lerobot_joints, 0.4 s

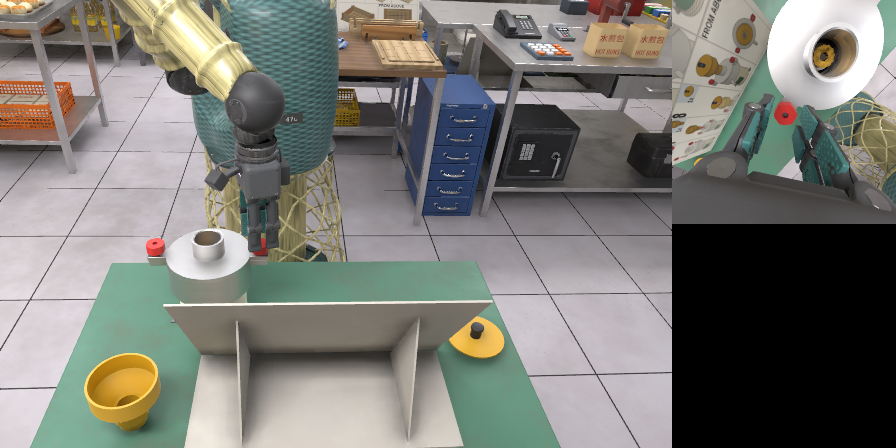R joints 147 26 27 109 -43 -57 127, 695 -194 202, -1 0 -100, -100 -3 1, 36. Torso joints 528. Camera 1412 -339 728, -76 30 -57, 34 94 5
{"j1.pos": 147.1, "j2.pos": 25.8, "j3.pos": 26.6, "j4.pos": 109.0, "j5.pos": -43.1, "j6.pos": -56.9, "j7.pos": 126.8, "grip.pos": 32, "t1.pos": 528.1}

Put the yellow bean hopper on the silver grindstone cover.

{"j1.pos": 148.4, "j2.pos": 34.2, "j3.pos": 32.4, "j4.pos": 108.4, "j5.pos": -48.3, "j6.pos": -66.7, "j7.pos": 98.5, "grip.pos": 35, "t1.pos": 527.2}
